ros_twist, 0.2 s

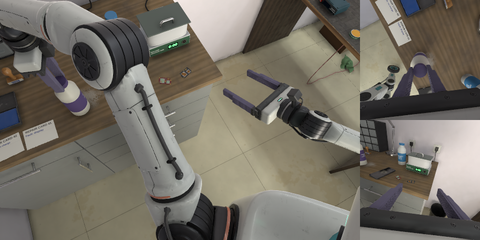R 508 197 119, 47 81 -35, 86 -50 0, 104. L 288 706 179, 0 0 -100, 87 49 0, 40. Camera 50 269 765, 38 10 -92, 32 -95 3

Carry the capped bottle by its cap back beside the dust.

right_twist: {linear: {x: 0.000, y: 0.000, z: 0.000}, angular: {x: 0.00, y: 0.00, z: 0.00}}
right_gripper: {position: 0.104}
left_twist: {linear: {x: -0.004, y: 0.002, z: -0.035}, angular: {x: 0.00, y: 0.00, z: 0.00}}
left_gripper: {position: 0.030}
